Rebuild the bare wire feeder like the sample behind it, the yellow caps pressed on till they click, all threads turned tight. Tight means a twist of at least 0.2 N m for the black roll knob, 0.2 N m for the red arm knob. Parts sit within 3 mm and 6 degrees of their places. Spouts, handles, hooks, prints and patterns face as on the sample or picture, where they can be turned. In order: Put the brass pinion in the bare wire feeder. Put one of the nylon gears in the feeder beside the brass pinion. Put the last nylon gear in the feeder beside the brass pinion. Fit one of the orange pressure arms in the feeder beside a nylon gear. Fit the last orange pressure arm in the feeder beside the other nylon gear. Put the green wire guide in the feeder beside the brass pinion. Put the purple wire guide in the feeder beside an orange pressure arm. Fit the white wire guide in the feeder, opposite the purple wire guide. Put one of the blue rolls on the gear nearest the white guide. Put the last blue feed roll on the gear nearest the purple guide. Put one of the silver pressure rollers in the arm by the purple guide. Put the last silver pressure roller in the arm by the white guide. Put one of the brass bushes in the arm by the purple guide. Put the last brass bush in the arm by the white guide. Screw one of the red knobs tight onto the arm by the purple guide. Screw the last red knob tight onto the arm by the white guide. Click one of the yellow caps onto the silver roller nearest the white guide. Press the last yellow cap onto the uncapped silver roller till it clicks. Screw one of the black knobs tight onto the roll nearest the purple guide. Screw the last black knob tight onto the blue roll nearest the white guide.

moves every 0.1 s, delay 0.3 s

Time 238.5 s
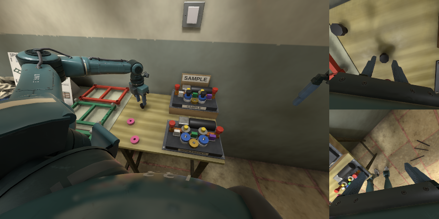C543 R616557308500600499582499442110e619520236 L467608379501600501577500436044e412534331

L500508500500499500500
L500514500
L500515500
L500510500
hold
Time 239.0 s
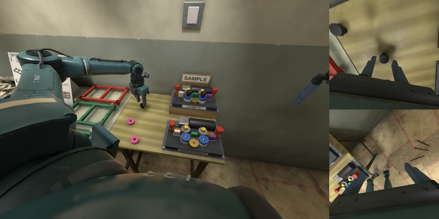C543 R616557308500600499582499442110e619520236 L467609380501600501577500436044e412534331

L500501500
hold
L500500500500500500478
hold
